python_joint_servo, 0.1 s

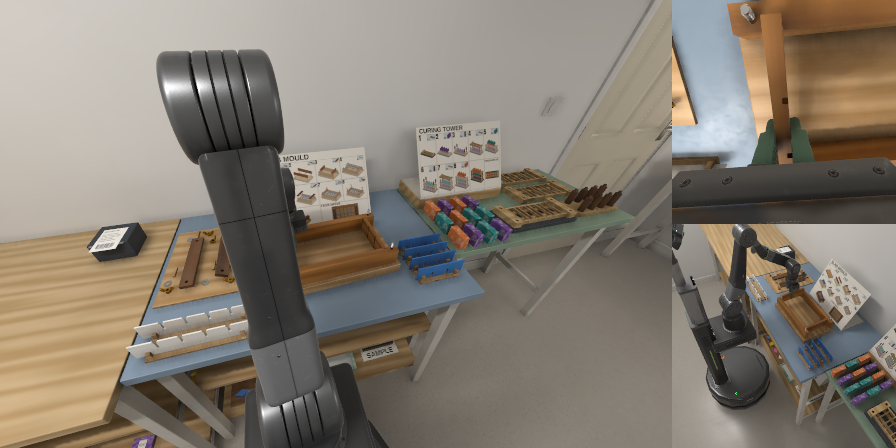R joints -5 26 98 -1 56 3, 481 -29 960, 0 -1 -100, 4 -100 1, 13. Torso joints 437. Base. Camera -86 -22 1491, 76 -20 -62, -26 -97 0
arm.servo_j([-0.090, 0.456, 1.709, -0.009, 0.975, 0.050])
arm.gripper.move(0.013)
torso.move(0.437)
base.move(0.000, 0.000, 0.000)

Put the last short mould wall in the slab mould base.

arm.servo_j([-0.091, 0.465, 1.715, -0.009, 0.959, 0.051])
arm.gripper.move(0.000)
